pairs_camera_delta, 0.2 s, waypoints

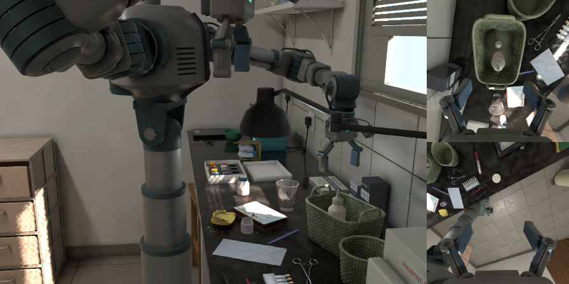R 31 -106 681, 1 97 25, -33 23 -91, 96. L 339 72 1170, 2 97 24, -90 12 -42, 96. Base. Camera 573, -1 -97 -25

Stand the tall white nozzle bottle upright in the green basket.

R: position x=+0 y=+0 z=+0 | L: position x=+0 y=-29 z=-7 rotation rx=+0.2 ry=-0.1 rz=+0.3 | base forward=+0 left=+0 turn_left=+0.0
